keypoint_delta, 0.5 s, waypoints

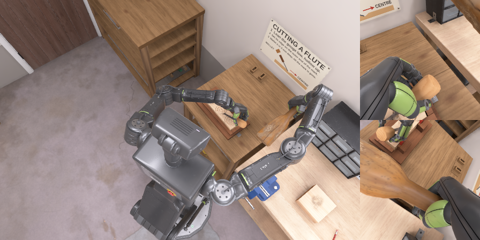R 548 1188 564, 21 92 -32, -58 39 72, 0, tips 13 51 119, 21 43 122, 3 47 122, -13 47 122, -27 48 108. L 299 1301 582, 12 89 -45, -88 -11 -46, 32, tips 15 -21 125, 20 -69 125, 4 -68 125, -12 -64 121, -27 -65 109. Base. Camera 2278, -2 91 42, 100 2 0

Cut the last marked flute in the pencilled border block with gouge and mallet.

R450553568483510514489508529t511531480i497473481m503491495l501499500 L501502498512502508486499494t505462486i500521494m500511496r500504498l500500500 B500500500
